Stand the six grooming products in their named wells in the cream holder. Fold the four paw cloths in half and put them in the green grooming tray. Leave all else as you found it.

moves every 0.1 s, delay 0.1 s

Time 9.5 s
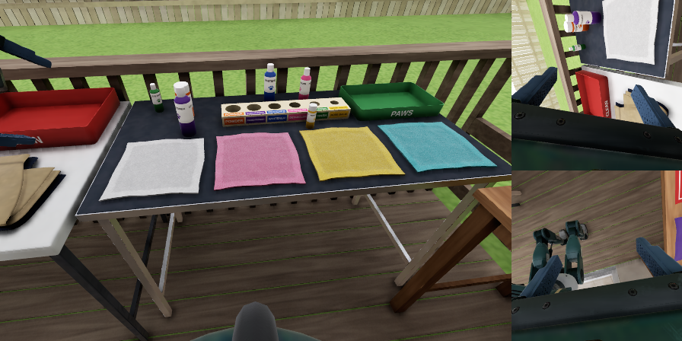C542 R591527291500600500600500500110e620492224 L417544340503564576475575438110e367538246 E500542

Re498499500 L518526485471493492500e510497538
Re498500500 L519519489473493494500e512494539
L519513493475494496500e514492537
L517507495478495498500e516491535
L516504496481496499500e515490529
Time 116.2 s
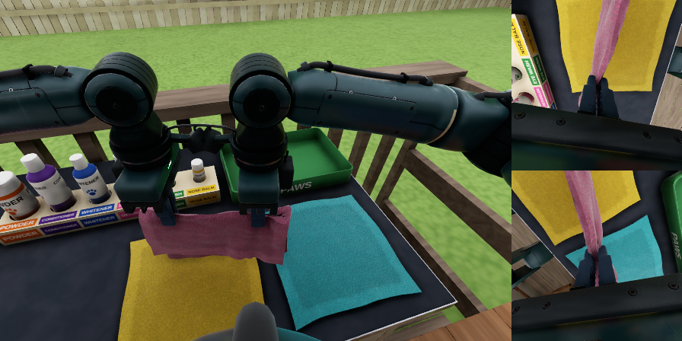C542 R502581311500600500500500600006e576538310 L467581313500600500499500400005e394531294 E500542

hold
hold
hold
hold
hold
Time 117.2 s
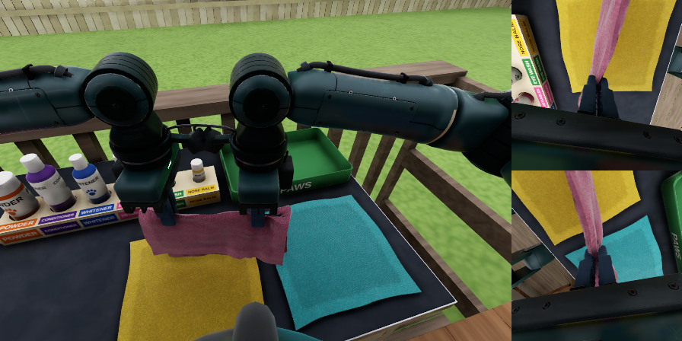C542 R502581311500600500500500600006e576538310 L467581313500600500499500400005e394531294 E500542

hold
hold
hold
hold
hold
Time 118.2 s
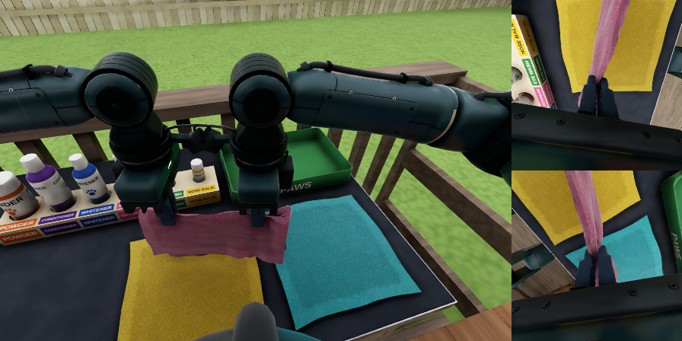C542 R502581311500600500500500600006e576538310 L467581313500600500499500400005e394531294 E500542

hold
hold
hold
hold
R503499502 L502500502
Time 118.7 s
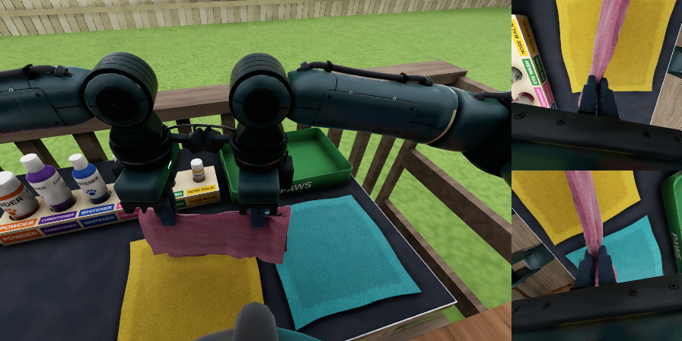C542 R502581311500600500500500600006e576538310 L467581313500600500499500400005e394531294 E500542

R505499504501500500500 L505499504501499500500
R508499507502499500500 L508498506502499500500
R511498510502499500500 L511498508502499500500
R514497513502499500500 L514497510502498500500
R517497516503498500500 L517497512503498501500
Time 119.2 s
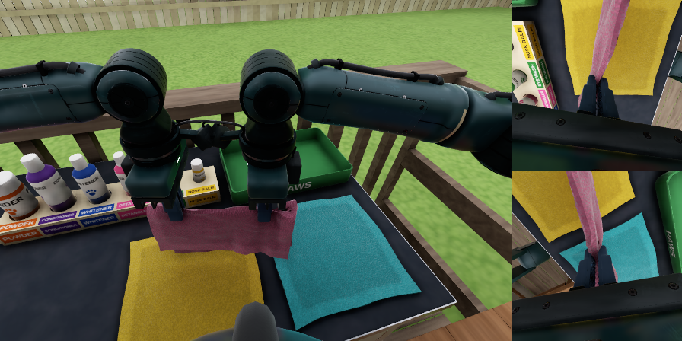C542 R505580314500600502499498600006e579538309 L470580315500600502501502400005e397530296 E500542

R520496518504498500500 L520496515504498501500
R522495521505498500500 L522496517505497500500
R524495522505497500500 L524495518505497500500
R525495523505497500500 L525495519505497500500
R525495523506497500500 L525495519505497500500
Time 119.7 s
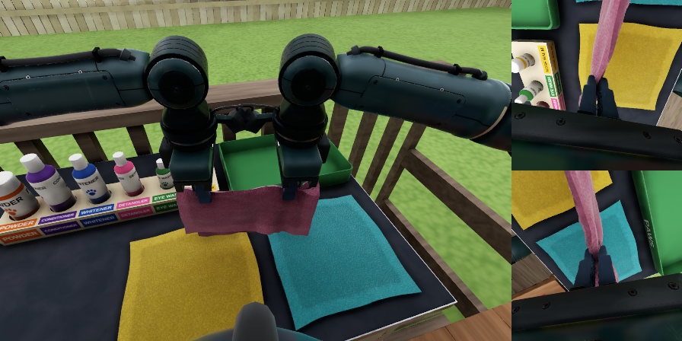C542 R516578324499600508494491599006e589537306 L481578324499600509506509401005e409528303 E500542

R525495523506497500500 L524495519505496500500
R525495523505497500500 L524495519505496500500e526492508
R524495523505496500500 L524495519506497501500
R522496525506496500500 L522496521506497501500
R519497527507497501500 L519497523506496501500
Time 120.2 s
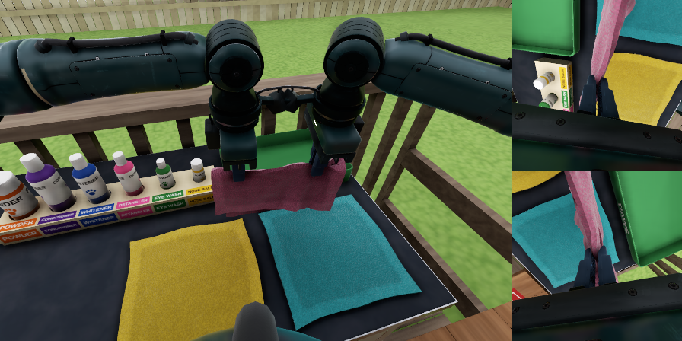C542 R529575337498598517488482598006e599537300 L495575334497598518512518402005e423525308 E500542

R514499530507497501500 L514498526507496501500
R510500532507496501500e503500498 L510499527507497501500
R508500533508496501500e503499498 L508500529508497501500
R509499534509496501500 L508500530508496501500
R509499534508497501500 L508500530508496501500
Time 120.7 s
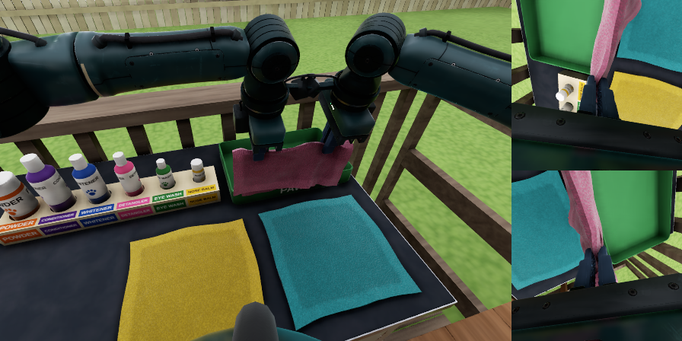C542 R536575353494596529482470594006e603537298 L503574348494596529518529406005e434524310 E500542

R508500534508497501500 L507501530508497502500
R505500534508497501500 L504501530507497502500
R502500533508497501500 L501501531507498502500e514498500
R497500533507498501500 L497501532507499501500
R494501533506500502500 L493501533506499501500
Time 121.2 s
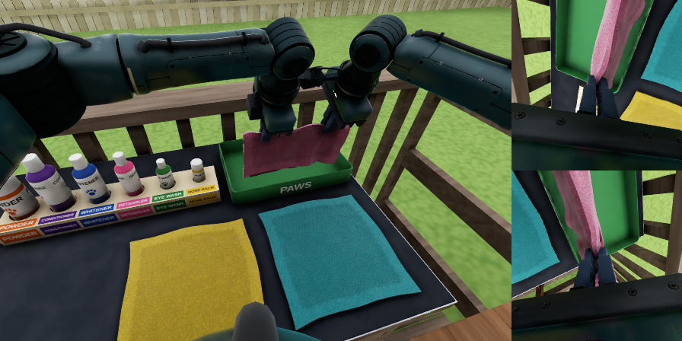C542 R539575372490591541477458588006e600539300 L506575365489591541522542412005e443524311 E500542

R491501534506500502500 L490502533505499502500
R491502534506500501500 L490502534506500502500
R491501533506500501500 L490502534506500501500
R491501532506500501500 L489503533506500501500
R492502532506500501500 L489503532505500502500
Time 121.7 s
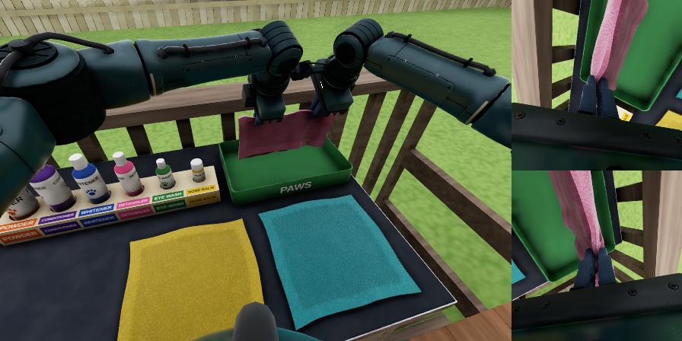C542 R535576390487586549478449583006e590541306 L502575383487586550522551417005e448527311 E500542

R492503531506500501500 L490503531505500502500
R494506526505501501500e480501506 L492507526505500501500
R495509519504501501500e486502503 L493510520504500501500
R496512513504500501500 L495513514
R498515508 L496516509502500501500
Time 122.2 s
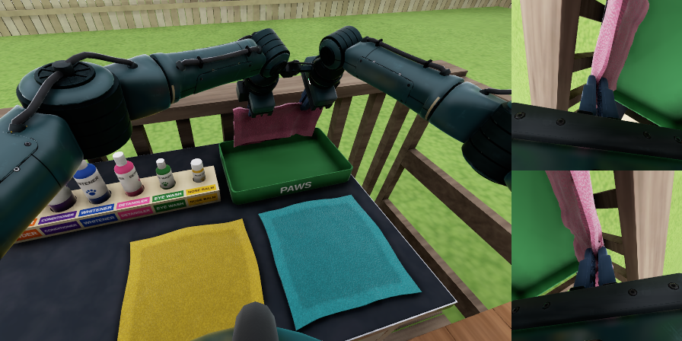C542 R531579405486581556479442579006e578542310 L498578397486581556521558421005e455532311 E500542

R499515505 L497516506
R499512504 L497513503
R499509503 L497510502
R500507502 L498507502
R500503501501500500500 L499504501
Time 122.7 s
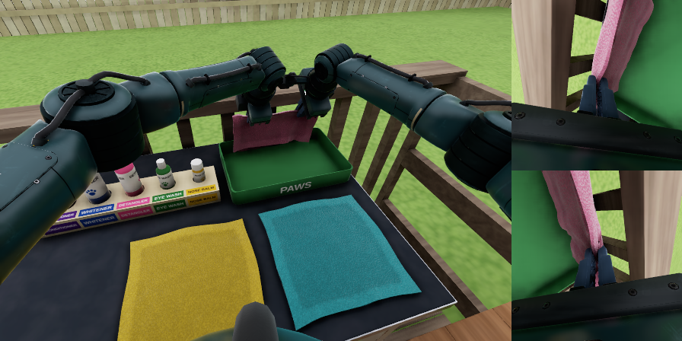C542 R530586408485580558479441578006e575545310 L497585400485580558520560422005e457536311 E500542

hold
L498501500
hold
hold
hold
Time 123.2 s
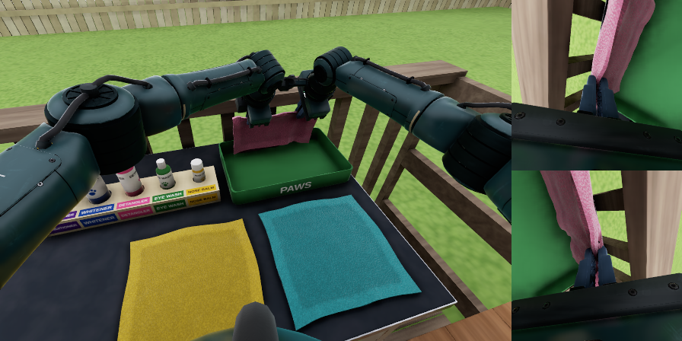C542 R530587408485580558479440578006e575546310 L497586401485580558520560422005e457537311 E500542

hold
hold
R501500500
hold
hold
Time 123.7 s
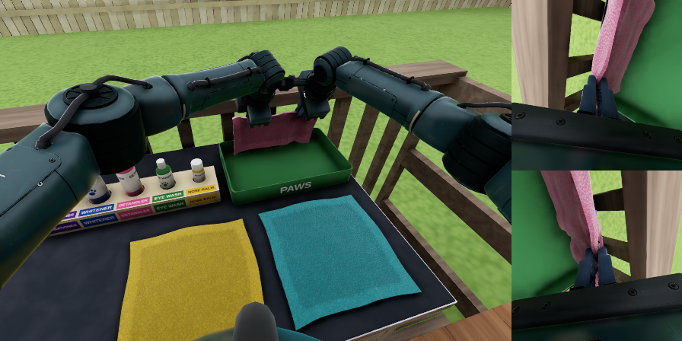C542 R530587408485580558479440577006e575546310 L497586401485580558520560422005e457537311 E500542

hold
hold
hold
hold
hold
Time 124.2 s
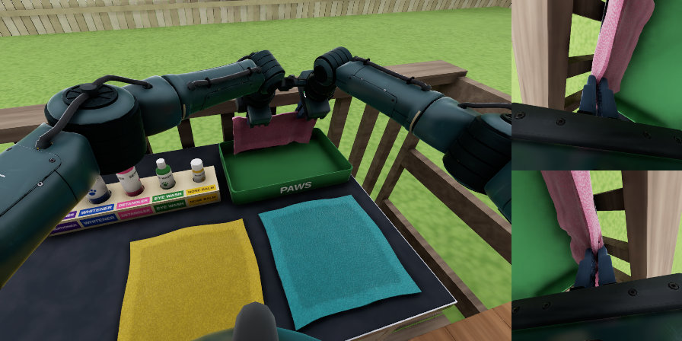C542 R530587408485580558479440577006e575546310 L497586401485580558520560422005e457537311 E500542

hold
R500501500 L499501500
R500502501 L499502501501499501500
R501504501501500500500 L498505501
R501506501 L498507501
R501508501 L499508501
R501509500 L499509500
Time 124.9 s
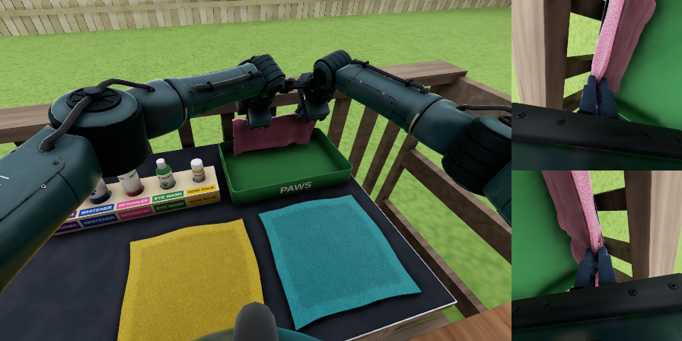C542 R530588408485580558479440577006e575547310 L497588401485580558520560423005e458538311 E500542

R502509497 L500510496
R503509494 L500510493e492498501
R504509491 L501509491e492497501
R504509490 L501508491e493499501
R504509491 L501509490e493502501
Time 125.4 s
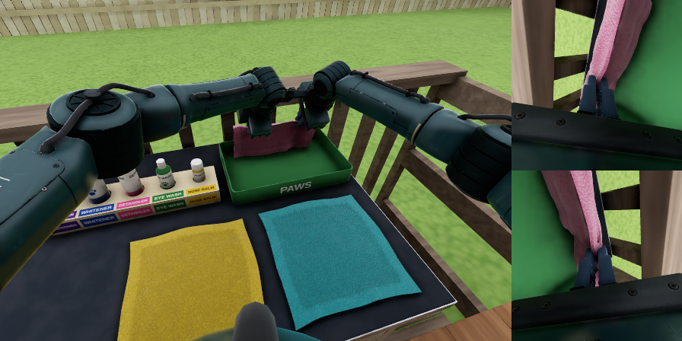C542 R531593406485580558479440577006e578549309 L498593399485580559520560423005e456539311 E500542

R504509491 L501509490
R503509490501500501500 L501510490
R504510490 L501510490
R504510491 L501510490
R503509491 L501510491
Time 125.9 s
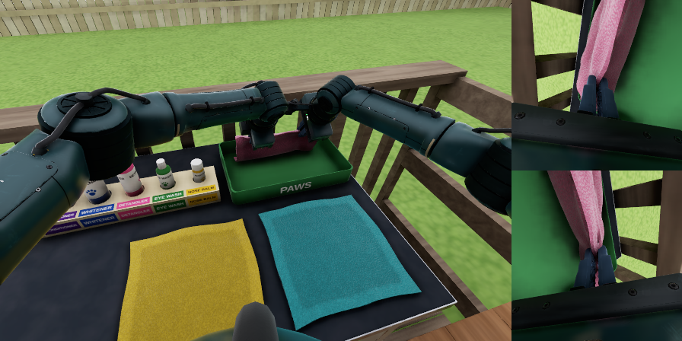C542 R532598400484579559480439577006e584552306 L499598393485580558520560423005e452540312 E500542

R503509491 L501510491
R504510491 L501509490
R504510490 L501509490
R504509490 L501510490
R503509490e508501497 L501510489
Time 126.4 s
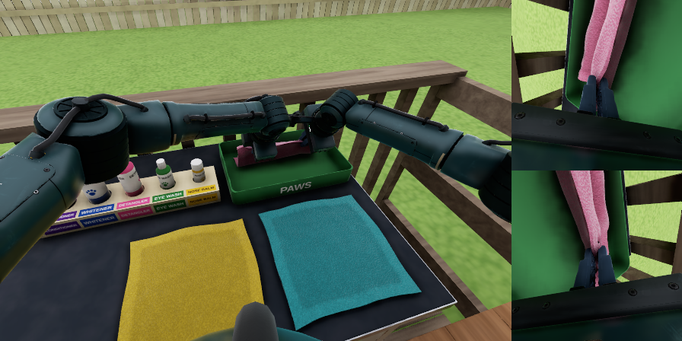C542 R534603395484579559480439577006e589555304 L501602388485580558520560423005e451542312 E500542

R504510490 L501510489
R504509491 L501510490
R504510490 L501509490
R504509490 L501509490
R504509490 L501509490
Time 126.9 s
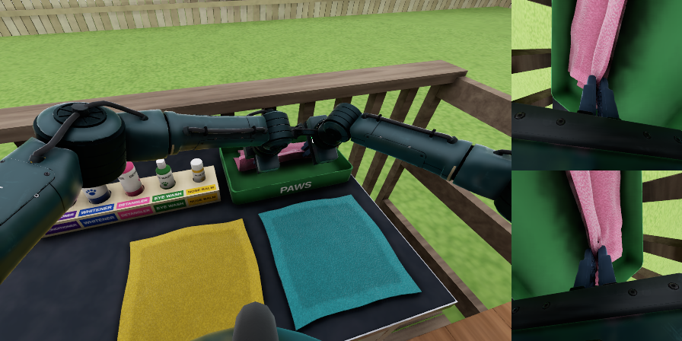C542 R535608390484579559480439577006e593556301 L502607383485580558520560423005e449543312 E500542

R504508490 L501509490
R504507491 L501508490
R503506492 L501506491
R503505492 L501505491
R503504493 L501504493e501497500
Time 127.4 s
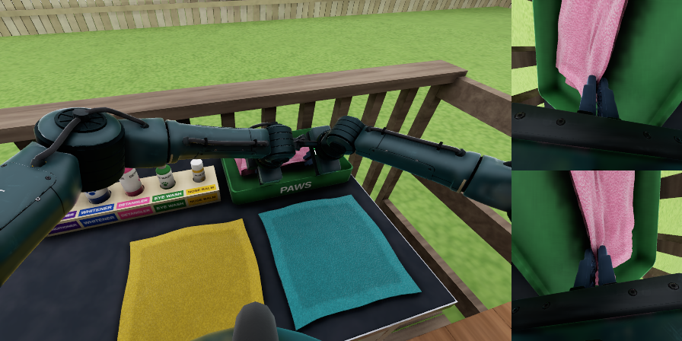C542 R536612385484579559480439577006e597558299 L503611378485580558521560423005e448545312 E500542

R503503494 L500504494
R503502496 L500502496
R502502498 L500502497
hold
L499501499
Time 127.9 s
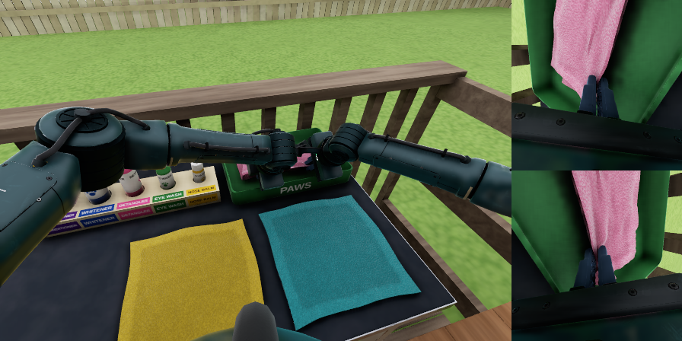C542 R537614382484579559480439577006e599559297 L504613375485580558520560423005e448545312 E500542

hold
hold
R502499499500500499503 L499500499500500500510
R502498499500500499512 L499499498500500501514
R501498499 L500498498
R500498499500500500510 L502498498500500500510
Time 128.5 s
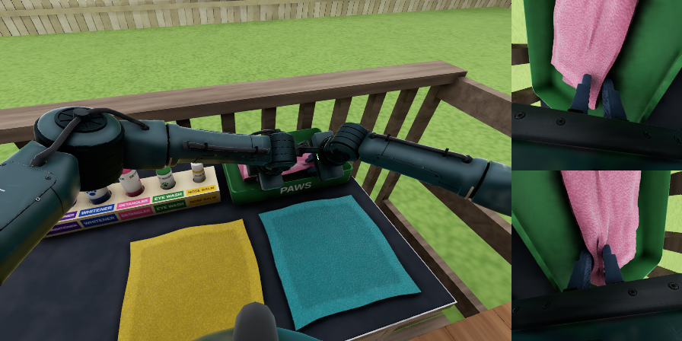C542 R538613382485580558479440577018e599559297 L504613375484580558520561423019e448545312 E500542

R500498499 L501498499
R500498499 L500498499
hold
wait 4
R500500501 L501500501
hold
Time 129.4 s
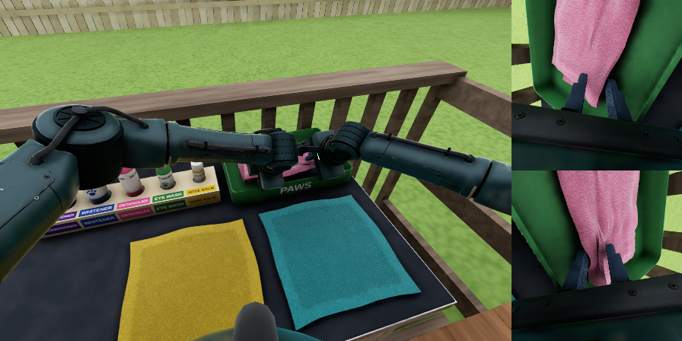C542 R538612382485580558479440577028e600559297 L504612374484580558520560423029e448544312 E500542

hold
hold
R501498499 L501498498
R501495497 L501495497
R501490496499501500500 L501490496
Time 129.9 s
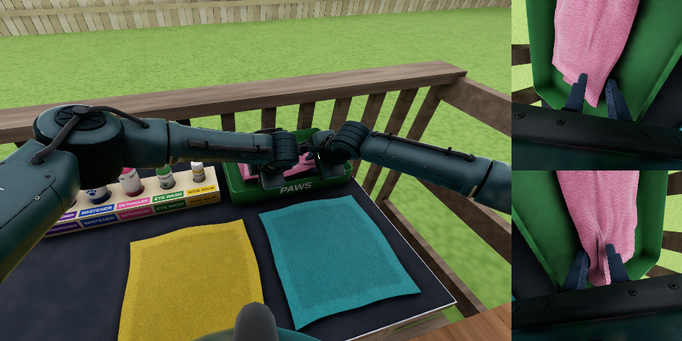C542 R538612382485580558479440577028e600558297 L504612374484580558520560423029e448544312 E500542

R500487494499501500503 L502487494500500500503
R501485493 L502485493
R502484493499500500500 L502484493499500499500
R502484493498500499500 L502484493498500499500
R501484493497500499503 L502483493497500500503
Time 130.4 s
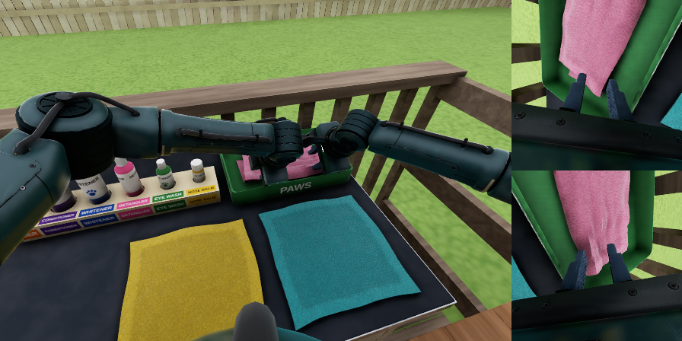C542 R539604378485581557480441578031e602555296 L505604371485580558521560422032e446540312 E500542

R501484494497500499500 L502484493497500500500
R502484494497500499500 L502484493497500499500
R502484493497500500500 L502484493497500499500
R501483493497500500504 L501484494497500499504
R501484493497500499500 L502483493497500499500
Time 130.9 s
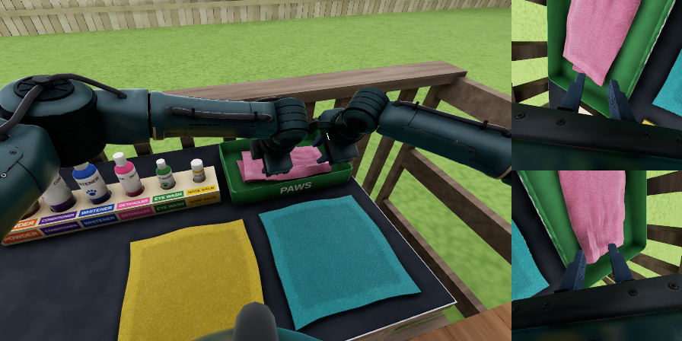C542 R540595374486584553479446581038e604551296 L507595367486584553521555419038e445535312 E500542

R502484494497500499500 L501484493497500499500e498487499
R502485494497500499500 L502485494497500500500e501489499
R501487494e502490500 L502487495498500500500e500493499
R500491496499500500500 L501491496
R501494498499500500503 L500494498499500500500
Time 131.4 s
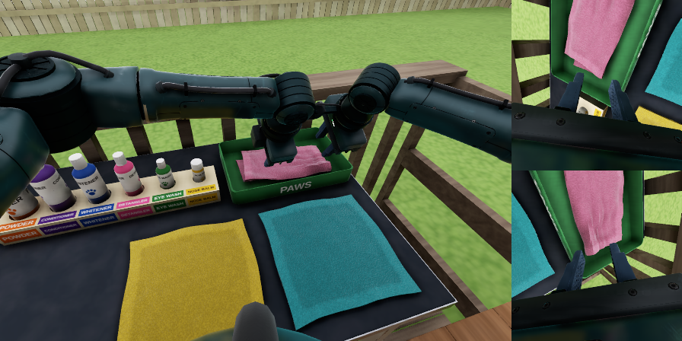C542 R540587371488586549478449583038e605546296 L507586363487586549522551417039e444530312 E500542

hold
hold
hold
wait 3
L498505505496500498493
L495511511492499497500
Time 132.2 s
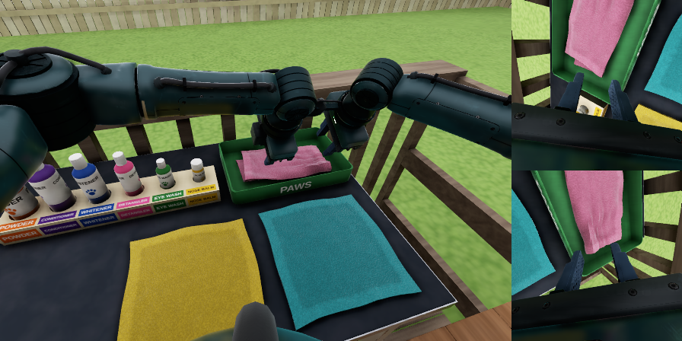C542 R541586371488587548478450584041e605545296 L507585363487586548522550416039e444529312 E500542

L493513514491499497493
L495512512491500498500
L495512512491501498493
L495512512491500497500
L494513512491500497493
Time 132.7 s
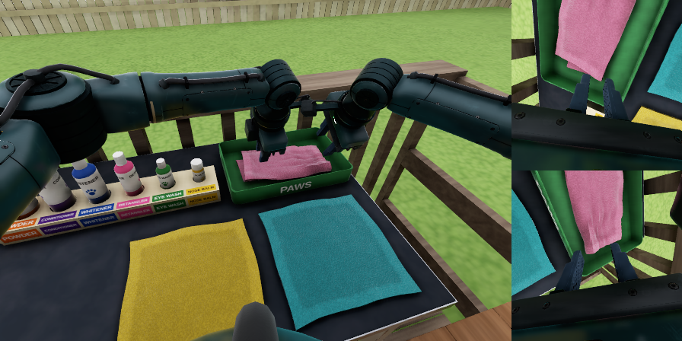C542 R541586371488587548478450584041e605545296 L505592370491594534524535409018e445535312 E500542

L495512512492500498500
L495513511493500498496
L495514510494500498500
L496516508496500499497
L498517505498500499500
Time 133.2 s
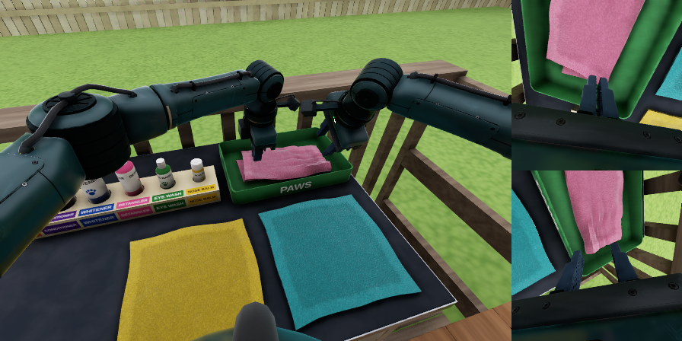C542 R541586371488587548478450584041e605545296 L501599376495598519525519405004e451540312 E500542

L499518504
L498519503500500500500
L499520503
L499519503
L499514501
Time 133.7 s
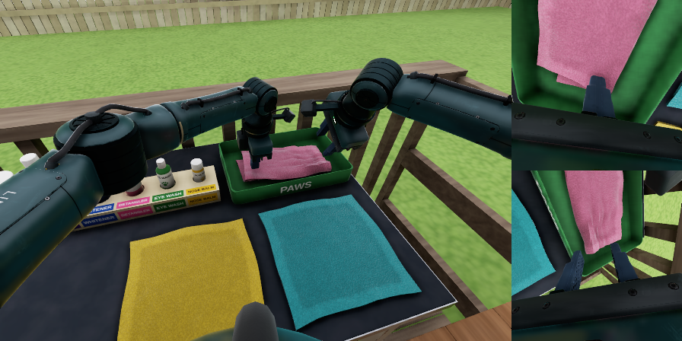C542 R541586371488587548478450584041e605545296 L501609378496599517525517405000e455546311 E500542

L500509500
L500506500
L500505500
L500504500
L500503500
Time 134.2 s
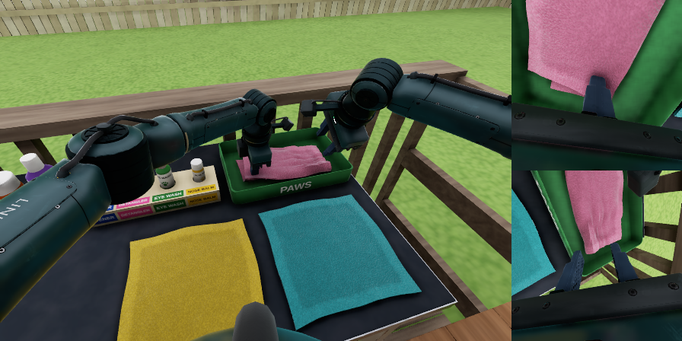C542 R541586371488587548478450584041e605545296 L500615378496598517525517405000e456549311 E500542

R500500500 L500503500
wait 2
L500501500
L500501499
L500501497
L500501495e494496502
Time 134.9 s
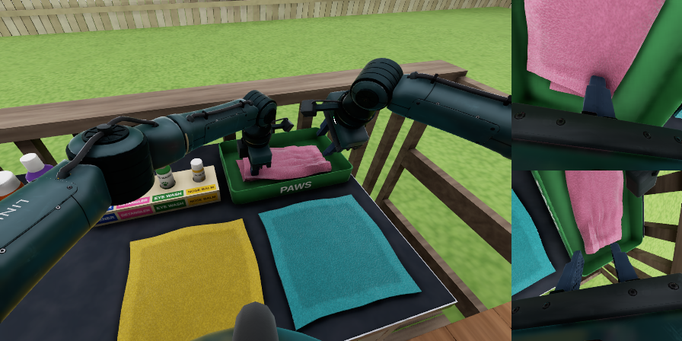C542 R541586371488587548478450584041e605545296 L500615378496598517525518405000e456550311 E500542

L500501495
L500501495
L500502495
L500501495
L500501494
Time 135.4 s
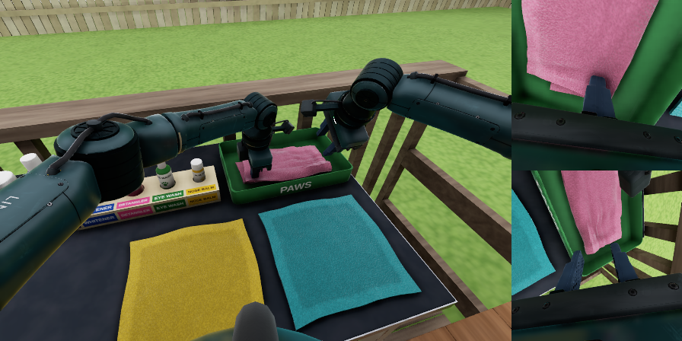C542 R541586371488587548478450584041e605545296 L501615376496598517525518405000e453548311 E500542

L500502494
L499502495
L500501495
L500501495
L500501495
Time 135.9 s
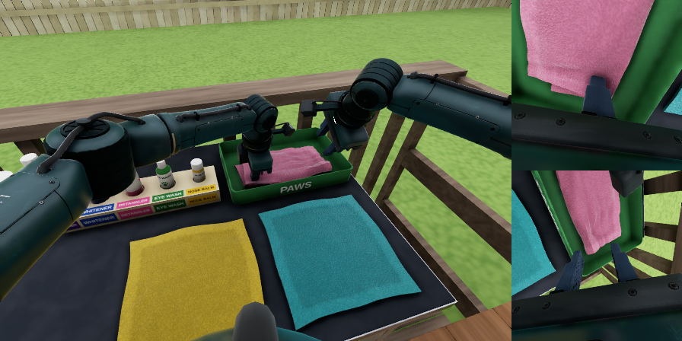C542 R541586371488587548478450584041e605545296 L501615373496598517525518405000e450548312 E500542

hold
hold
hold
R500500501499501501500 L500500500
R501500501499503502500 L500498500500500500506
R501500502499505503500 L500494500
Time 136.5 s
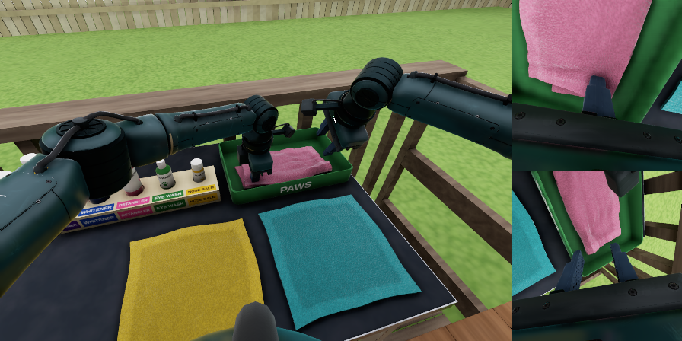C542 R541586371488587548480451585041e605545296 L501615372496598517525517405000e449548312 E500542

R502500502499507504500 L499491500500500500508
R502500503499509505500 L500487500
R503500504499511506500 L500485500500500500504
R504500505498513507500 L500483500
R504501506498514508500 L500483501500499500500
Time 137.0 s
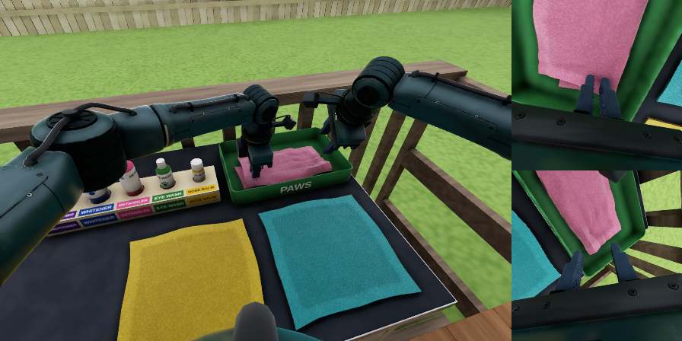C542 R542586373487587548499452587041e605546296 L501609372496598517525518405010e448545312 E500542

R502502508498514508500 L499486503501495499500
R501503509499514508500 L498490504502490497505
R501505511499515508500 L496493505503487496500
R500505511498515508500 L496494506504486496503
R500505512498514508500 L496495506504486495500
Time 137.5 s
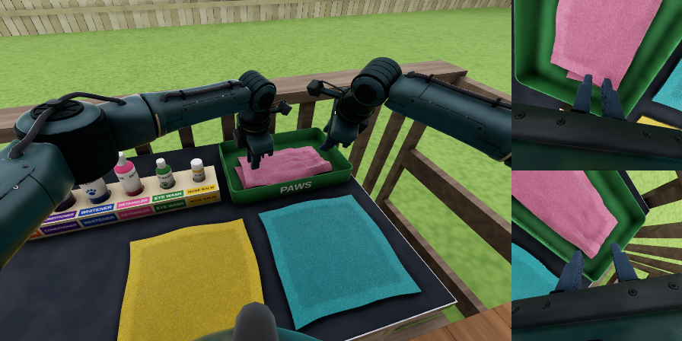C542 R543588378488587548530457585041e603548297 L499602374498598520541519411018e446542312 E500542

R501505512499514508497 L496495506503486495503e493495500
R501506511499514508500 L496495506503485496500
R501505511498514508500 L496494507504485496503
R500505512498514509500 L496494506504486495500
R500505512499514509500 L495494506503486495503
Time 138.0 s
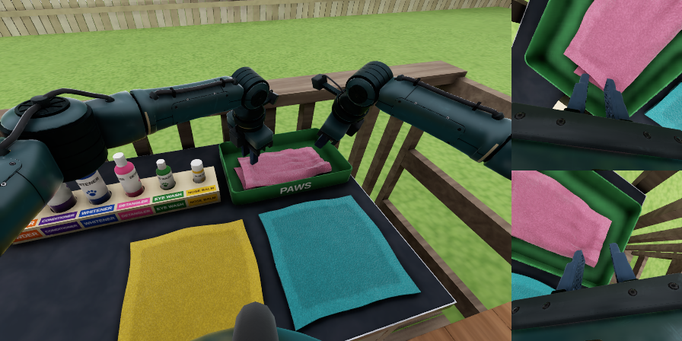C542 R543591384487587548558467575038e599551300 L497600377500596527565520427024e442541312 E500542

R500506511499514508500 L496495506503486496500
R500505511498514508500 L496495507504486496503
R500505512498514508500 L496495507504486495500
R499506512499514508500 L496496507504485495500
R495509512499514507500 L497501509504486494500
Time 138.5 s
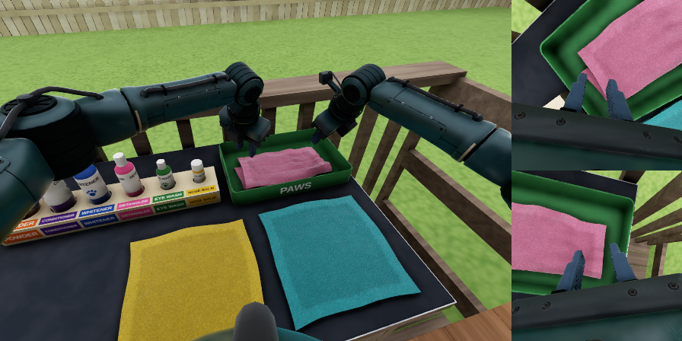C542 R543594390487586549580480557038e594554302 L495597381500594533584518449030e439541312 E500542

R491511513498514507500 L499507511504487492504
R488513514498513508500 L499511513504487491500
R487513514499513508497 L499511513504487491500
R487513513499512507497 L500511513504488491500e500507500
R488513512499511506500 L500511513504490492500e501506500
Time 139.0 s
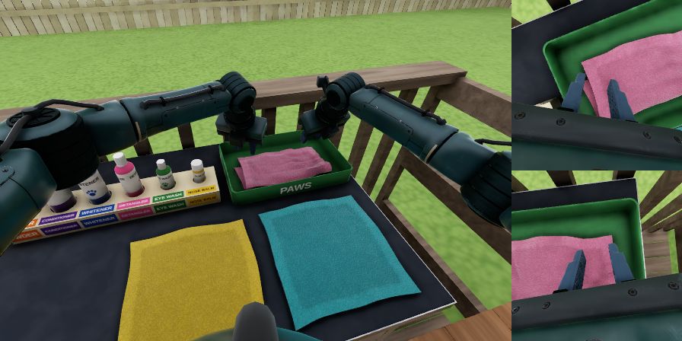C542 R537600398487586550594494535035e584557305 L494601387505591540596506473034e438545312 E500542

R490514510499507504500e482500506 L500513511503493495500
R492514508499504502500 L501514510502496497500
R494512507 L502513508
R495511505 L501511507
R496509503 L501509505500500500500
